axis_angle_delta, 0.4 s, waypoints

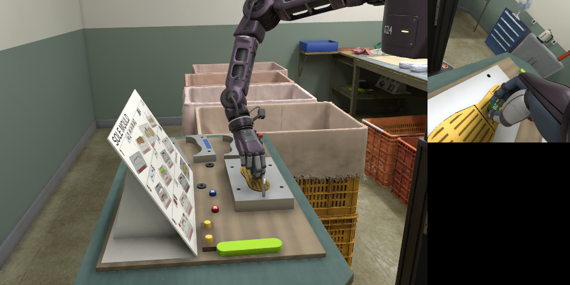R 381 -138 58, -5 1 -100, -20 98 2, 12, tips 12 26 105, 21 49 106, 5 50 105, -8 36 47, -18 35 43. Base. Camera 607 784 483, -12 -93 -34, -99 13 -2

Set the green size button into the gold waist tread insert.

position: 0.0 0.0 -0.2; rotation: -0.33 -0.74 -0.59 0.1; gripper: 0.0; thumb: 0.2 1.1 -0.3; index: -0.2 -0.9 -0.3; middle: 0.0 -0.4 -0.2; ring: 0.0 -0.1 0.1; little: 0.1 -0.1 0.1
